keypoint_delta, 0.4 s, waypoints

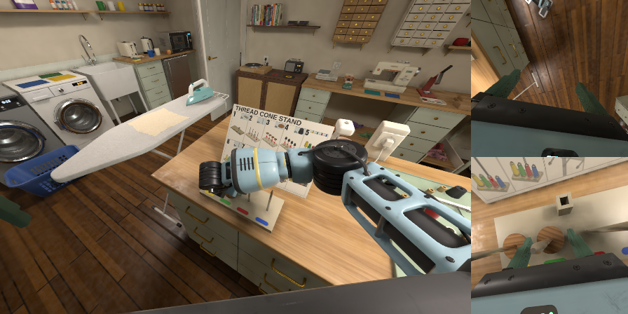R -15 519 382, 26 87 43, 86 0 -51, 68. L -415 256 95, 0 100 0, -86 0 -51, 110. Base. Camera 567, 0 67 74, 100 0 0

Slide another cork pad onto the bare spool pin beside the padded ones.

R504416500496501505508500495 L500500500500500500500499500 B500500500
